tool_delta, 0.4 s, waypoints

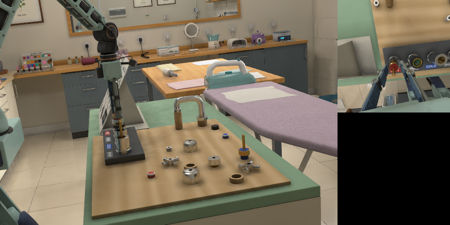R -222 327 1410, 0 100 0, 32 0 -95, 42. Base. Camera 436, -2 24 97, 99 10 0

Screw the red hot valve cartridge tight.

R500500500500500403500 B500500500
